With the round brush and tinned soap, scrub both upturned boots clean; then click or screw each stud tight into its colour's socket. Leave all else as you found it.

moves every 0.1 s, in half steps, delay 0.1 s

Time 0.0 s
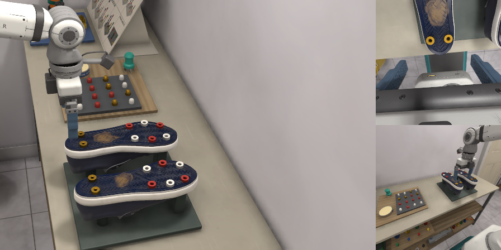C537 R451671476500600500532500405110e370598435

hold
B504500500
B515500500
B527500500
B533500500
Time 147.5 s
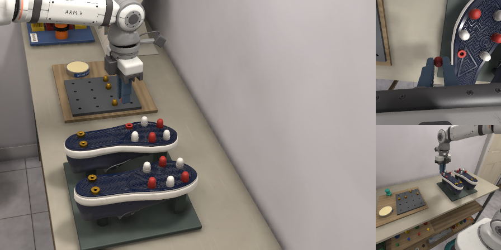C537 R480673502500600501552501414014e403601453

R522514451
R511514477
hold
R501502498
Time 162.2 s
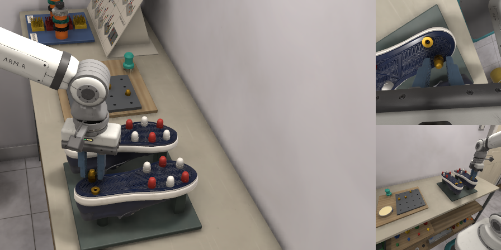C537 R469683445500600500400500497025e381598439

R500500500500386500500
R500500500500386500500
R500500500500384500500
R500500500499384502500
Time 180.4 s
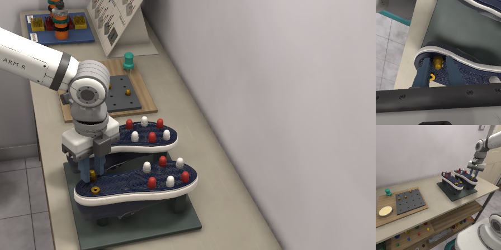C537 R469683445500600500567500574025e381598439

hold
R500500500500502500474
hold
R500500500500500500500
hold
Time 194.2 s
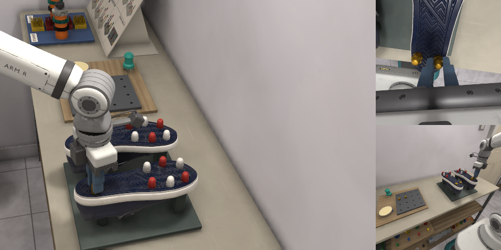C537 R472682436500600500546500411014e384598439

R500502500500616500500
R500502500501616498500
R500502500501610498500
R500502500500586500500
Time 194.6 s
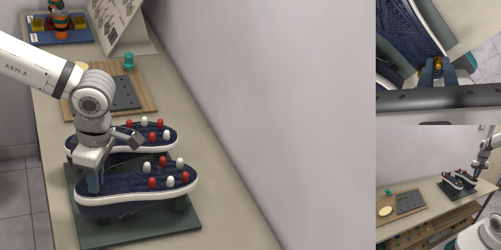C537 R472682436500600500468500405014e384598439

R500502500500558500500
R500502500500542500500
R500502500500540500500
R500502500500540500500
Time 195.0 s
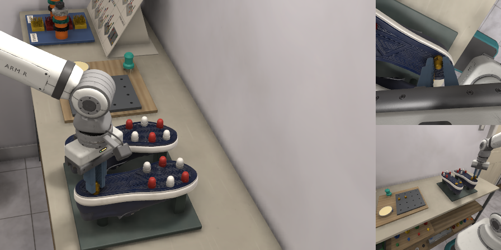C537 R472682435500600500433500426014e384598439

R500502500500544500500
R500502500500568500500
R500502500501594498500
R500502500501610498500
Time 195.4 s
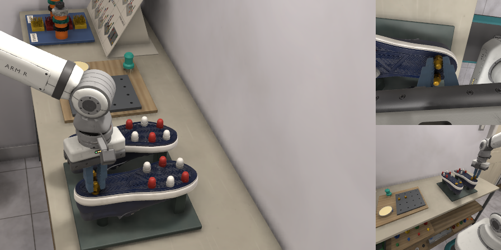C537 R472683435500600500410500457014e384598439

R500502500500616500500
R500502500500616500500
R502502501501616498500
R502502501501616498500
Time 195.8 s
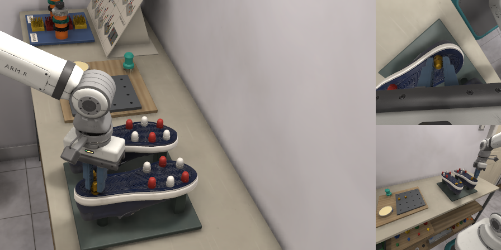C537 R472683435500600500406500534014e384598439

R502502501500616500500
R502502501500616500500
R502502501499608497500
R502502501499572497500
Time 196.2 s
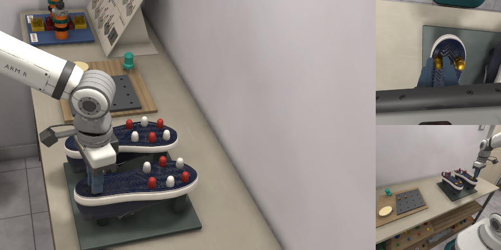C537 R472683436499600500459499591014e384598439

hold
R502502501500506500500
hold
hold
R500500500
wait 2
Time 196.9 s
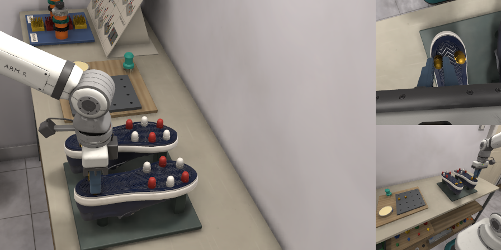C537 R472683436500600500480500598014e384598439

hold
R500500500500500500511
hold
R502500501
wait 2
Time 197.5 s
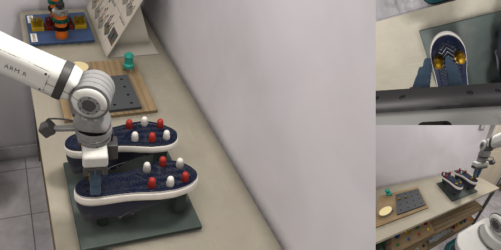C537 R472683436500600500480500598025e384598439

hold
R500500500500484500500
R500500500500442500500
R500500500500404500500
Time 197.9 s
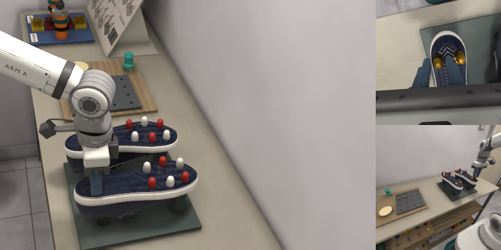C537 R472683436500600500473500596025e384598439

R500500500500388500500
R500500500500386500500
R498500499500384500500
R498500499499384502500
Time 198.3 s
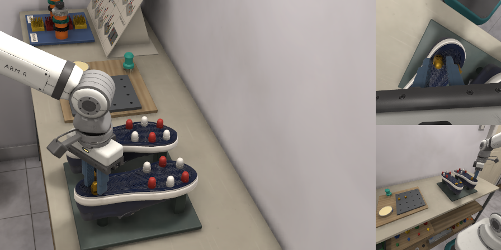C537 R472683436500600500413500550025e384598439

R500500500499384502500
R502500501500384500500
R500500500500384500500
R498500499500386500500
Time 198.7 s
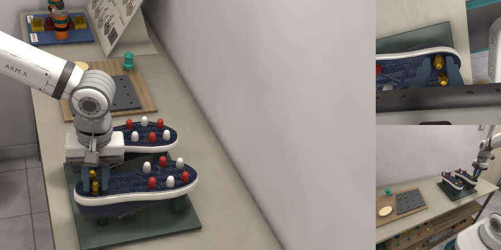C537 R472683436500600500404500471025e384598439

R500500500499386502500
R500500500500384500500
R500500500500384500500
R500500500500384500500
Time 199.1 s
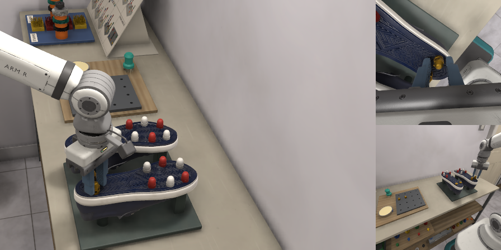C537 R472683436500600500454500411025e384598439

R500498500499384502500
R500498500499384502500
R500500500500386500500
R500500500500386500500
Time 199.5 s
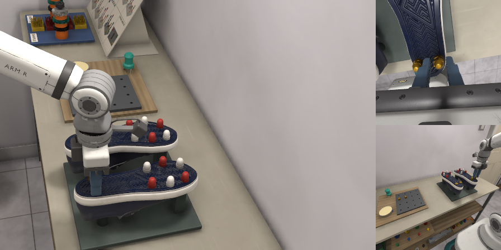C537 R472683436500600500533500405025e384598439

R500500500500384500500
R500500500500384500500
R500500500500384500500
R500500500500384500500
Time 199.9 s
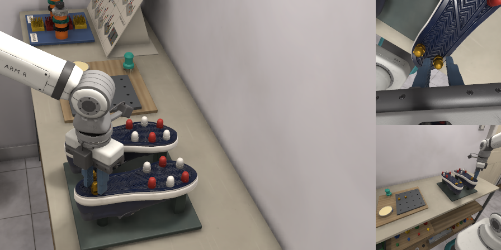C537 R472683436500600500591500458025e384598439

R500500500498384499500
R500500500498386499500
R500500500499386502500
R501500498499402502500
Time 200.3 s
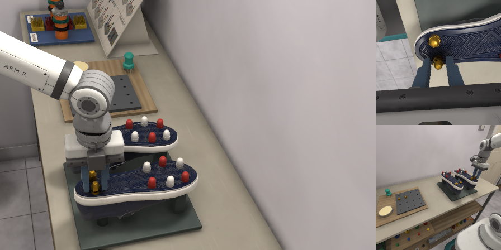C537 R472683436500600500593500536025e383598439

R501500498500442500500
hold
hold
hold
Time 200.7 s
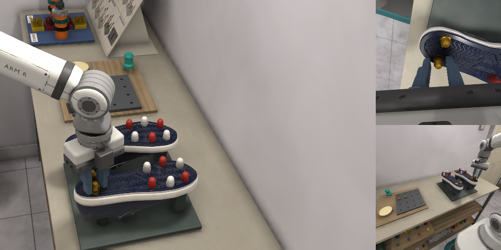C537 R472683435500600500575500566025e384598439

R500500500500500500474
hold
hold
hold
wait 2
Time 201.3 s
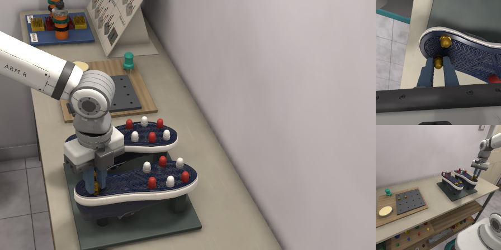C537 R472683435500600500575500566015e384598439

R500498500500516500500
R500498500500558500500
R500500500500596500500
R500498500500612500500
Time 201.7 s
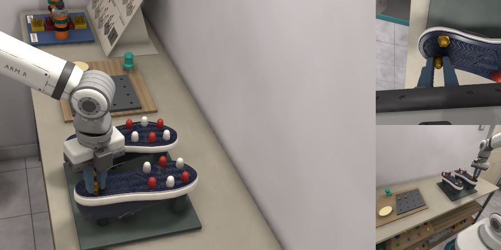C537 R472683435500600500584500554014e384598439

R500498500500614500500
R500498500501616498500
R500500500501616498500
R502500501500616500500
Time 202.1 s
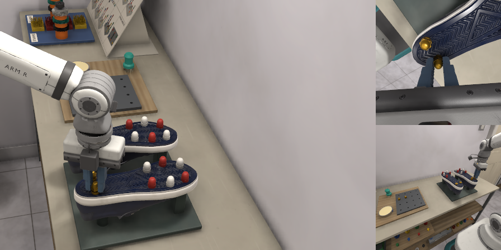C537 R472683435500600500597500478014e384598439

R502500501500616500500
R502498501501616498500
R502498501501616498500
R502500501501614498500
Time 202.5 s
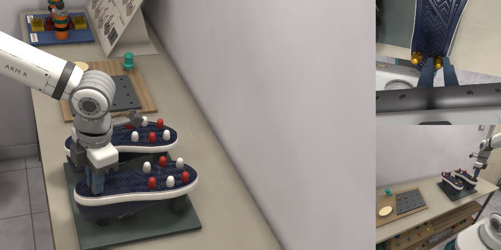C537 R472683436499600500551500414014e384598439

R502498501499614497500
R502498501499616497500
R502498501501616498500
R502498501501616498500
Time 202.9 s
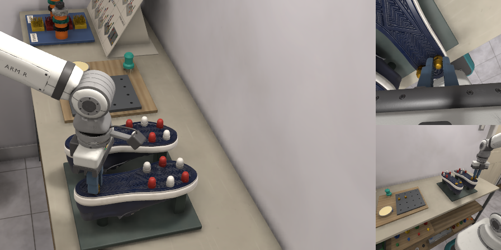C537 R472683436500600500474500404014e384598439

R502498501500616500500
R501500498501616498500
R501500498499616497500
R501498498498614499500
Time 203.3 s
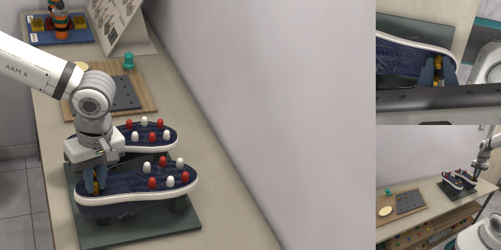C537 R472683436500600500412500453014e384598439

R501498498500614500500
R501498498501616498500
R501500498498616499500
R500500500498616499500
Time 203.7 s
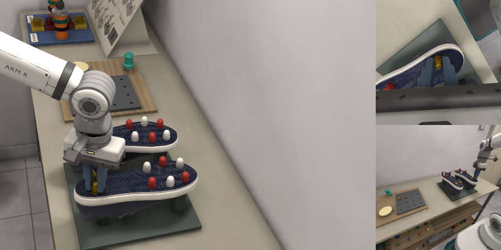C537 R472683436500600500405500530014e384598439

R500500500500616500500
R500498500501616498500
R500498500498598499500
R500498500498556499500
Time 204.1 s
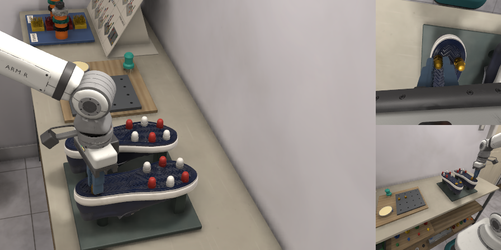C537 R472683436500600500456499590014e384598439

R500498500500520500500
hold
hold
hold
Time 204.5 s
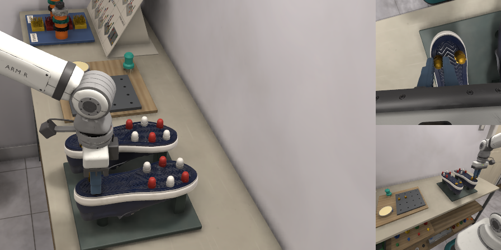C537 R472683436500600500480500598014e384598439

hold
hold
hold
R500498500500500500511
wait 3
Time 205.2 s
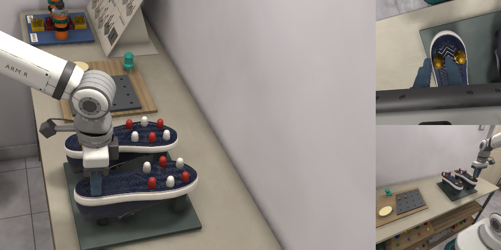C537 R472683436500600500480500598025e384598439

R499500502500484500500
R499500502500442500500
R500500500500404500500
R500500500500388500500
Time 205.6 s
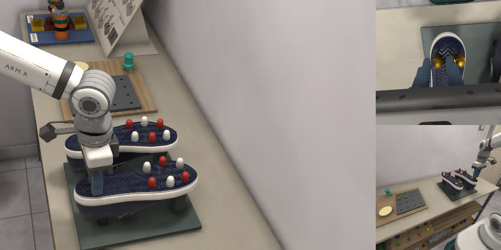C537 R472683436500600500456500590025e384598439

R500500500500386500500
R500498500500384500500
R500498500500384500500
R500500500500384500500
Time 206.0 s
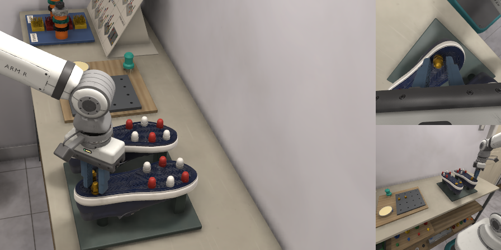C537 R472683436500600500405500531025e384598439

R500500500499384502500
R500500500499384502500
R500500500500386500500
R498500499500386500500
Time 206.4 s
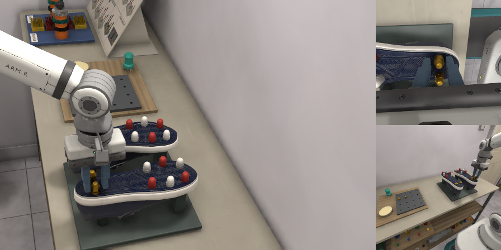C537 R472683436500600500412500453025e384598439

R498500499500384500500
R500500500499384502500
R500500500499384502500
R500498500500384500500
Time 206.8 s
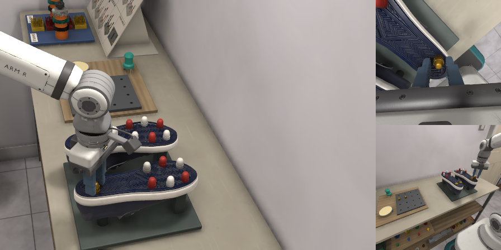C537 R472683436500600500473500404025e384598439

R500500500500384500500
R500500500500386500500
R500500500499386502500
R500498500500384500500
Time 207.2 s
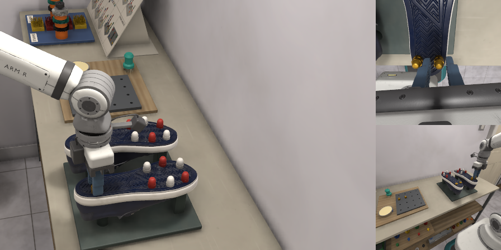C537 R472683436500600500550500414025e384598439

R500500500500384500500
R500500500500384500500
R500500500500386500500
R500500500500386500500
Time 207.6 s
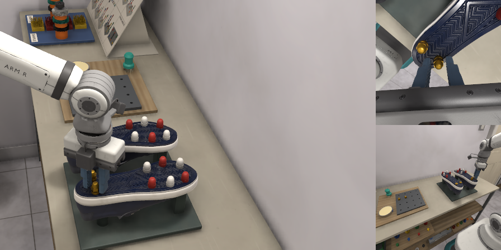C537 R472683436500600500597500477025e384598439

R501500498500384500500
R500500500498384499500
R500500500498402499500
R500498500500442500500
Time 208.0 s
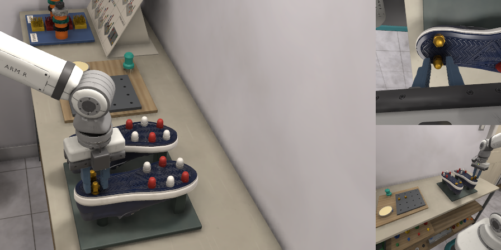C537 R472683436500600500585500553025e384598439

hold
R500500500
hold
hold
hold
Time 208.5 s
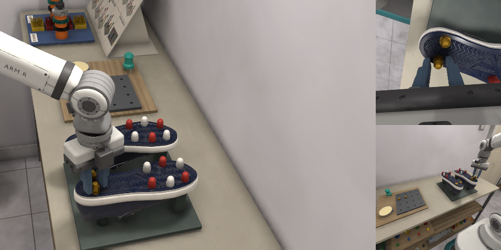C537 R472683436500600500575500566025e384598439

hold
hold
hold
R500500500500500500474
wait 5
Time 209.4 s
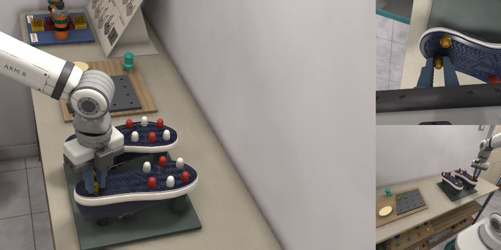C537 R472683436500600500575500566015e384598439

R502500501500516500500
R502500501500558500500
R502500501500596500500
R502500501500612500500
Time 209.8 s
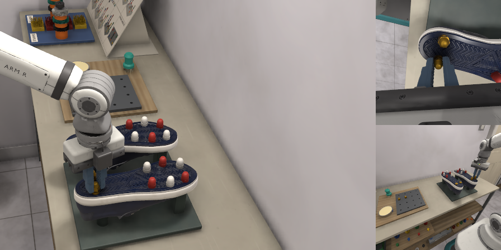C537 R472683436500600500584500554014e384598439

R502500501500616500500
R500500500500616500500
R500500500500616500500
R500500500500616500500
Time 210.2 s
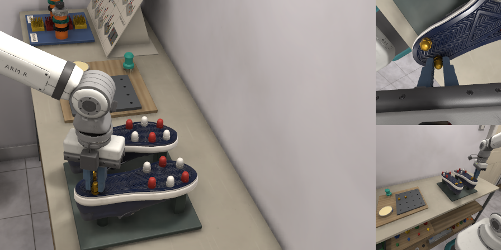C537 R472683436500600500597500478014e384598439

R500500500500616500500
R500500500500616500500
R500500500501616498500
R500500500501616498500
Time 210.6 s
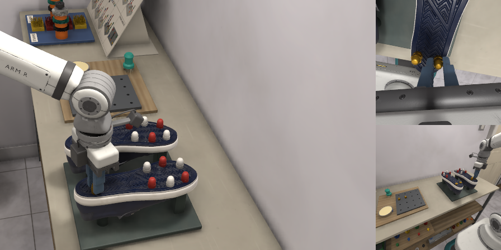C537 R472683436500600500551500414014e384598439

R500500500500616500500
R500500500500616500500
R499500502500604500500
R499500502500576500500
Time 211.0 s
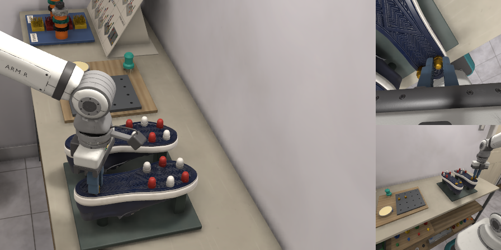C537 R472683436500600500473500404014e384598439

R499500502500552500500
R499500502500540500500
R499500502500538500500
R499500502500538500500
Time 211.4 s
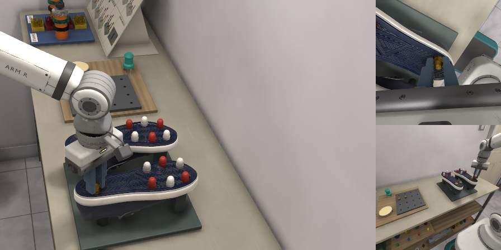C537 R472683435500600500435500424014e384598439

R499500502500548500500
R499500502500576500500
R499500502501602498500
R501500503501614498500
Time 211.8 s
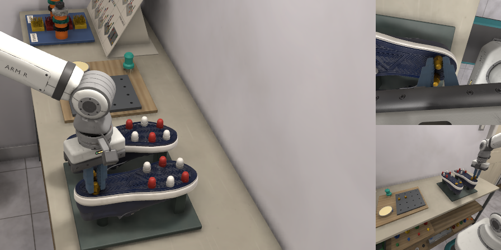C537 R472683435499600500412500453014e384598439

R501500503500614500500
R501500503500614500500
R501500503501616498500
R501500503501616498500
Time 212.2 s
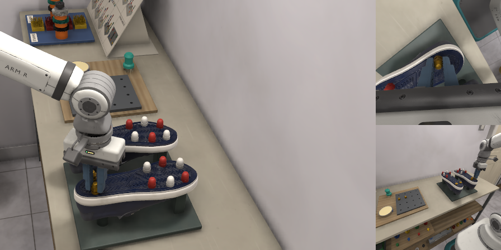C537 R472683435499600500405499530014e384598439

R501500503500616500500
R502500501500616500500
R502500501498598499500
R502500501498558499500
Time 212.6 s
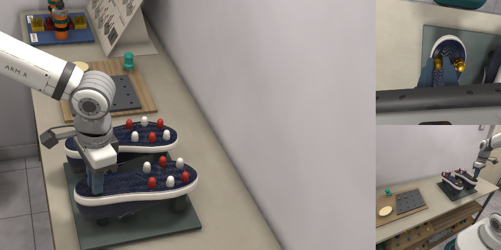C537 R472683436499600500456499590014e384598439

hold
hold
hold
R502500501501498498511
hold
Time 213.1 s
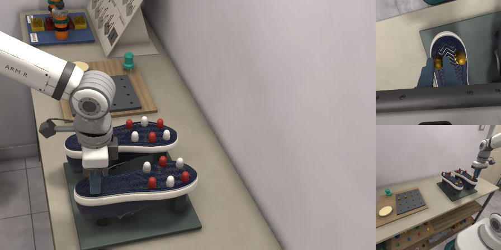C537 R472683436499600500481500598014e384598439

hold
hold
R500500500
hold
R500500500500484500500
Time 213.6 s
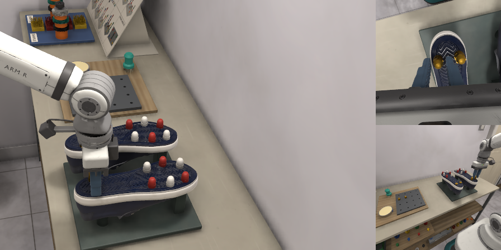C537 R472683436500600500480500598025e384598439

R500500500500442500500
R500500500499406502500
R500500500499388502500
R500500500500384500500
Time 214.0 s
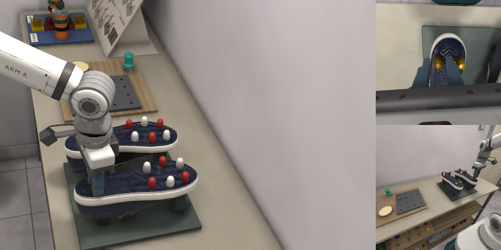C537 R472683436500600500448500585025e384598439

R500500500500384500500
R500500500500384500500
R500500500500384500500
R500500500500386500500
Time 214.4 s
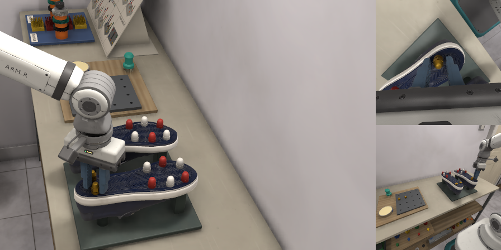C537 R472683436500600500402500521025e384598439

R500498500500386500500
R500498500499384502500
R500500500499384502500
R500500500500384500500
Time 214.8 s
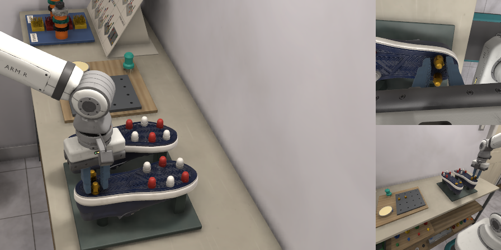C537 R472683436500600500417500444025e384598439

R500500500500384500500
R498500499500386500500
R500500500499386502500
R500500500499384502500
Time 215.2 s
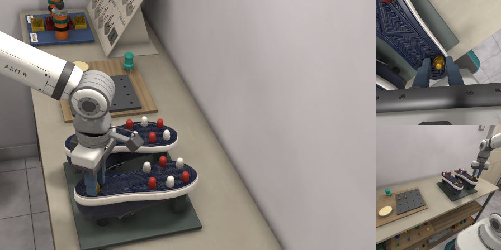C537 R472683436500600500483500402025e384598439

R500500500500384500500
R500500500500384500500
R500498500500386500500
R500500500500384500500
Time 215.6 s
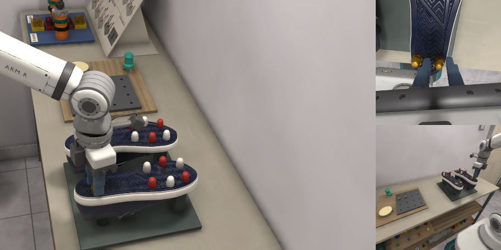C537 R472683436500600500559500419025e384598439

R500500500500384500500
R500500500500384500500
R500498500499386502500
R500500500500386500500
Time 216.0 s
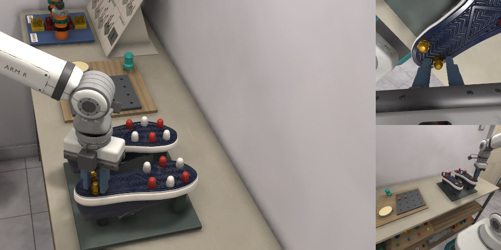C537 R472683436500600500599500487025e384598439

R500500500500384500500
R500500500500400500500
R500500500500442500500
hold
